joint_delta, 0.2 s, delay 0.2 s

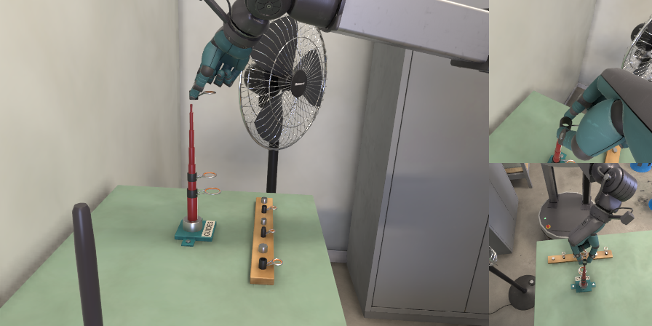R joints -24 100 238 -40 -78 107, 835 224 290, 47 16 -87, 32 -95 -1, 0, tips 15 36 122, 16 62 122, 7 33 70, -8 29 64, -17 31 57. Torso joints 577. Camera 561 912 404, 24 -92 -32, -96 -26 3

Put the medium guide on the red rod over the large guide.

R505475495507535498500t501515494i502486496m500500500r500500499l500500501
